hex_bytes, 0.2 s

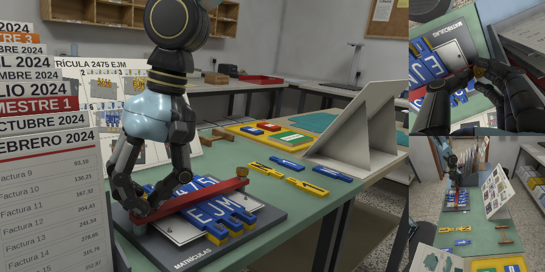R -76 255 476, -13 99 -7, -93 -15 -32, 19, tips 0 -18 174, 30 6 172, 0 24 179, -30 5 172. Base. Camera 335, 3 29 96, 100 -9 0

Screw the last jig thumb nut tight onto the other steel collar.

80C7FD7F780A78CBB6F99800800800800800800800800800800800800800800800
